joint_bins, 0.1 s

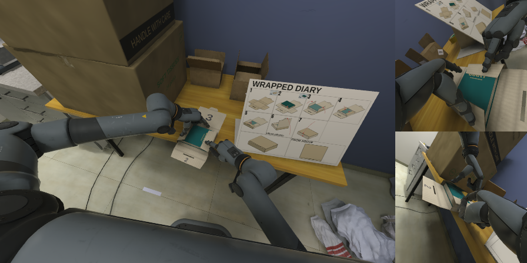R joints -15 23 -36 126 15 -36 -7, 440 -24 756, 34 30 -89, 65 61 45, 0, tips 35 77 94, 30 110 122, 6 41 64, -13 38 59. L joints 41 65 -63 120 58 -35 11, 526 82 800, 8 -11 -99, -55 82 -13, 77, tips 14 19 117, 29 -105 124, 6 -44 75, -13 -40 67. Torso joints 584. Base. Head 9 53. Camera 122 11 1330, 59 9 -80, 15 -99 0

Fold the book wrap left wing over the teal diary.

128 128 128 128 128 128 128 0 128 128 128 128 128 128 128 128 128 128 128 128 135 125 124 125 142 122 113 197 128 128 128 128 128 128 128 128 128 128 128 128 128 128 128 128 128 128
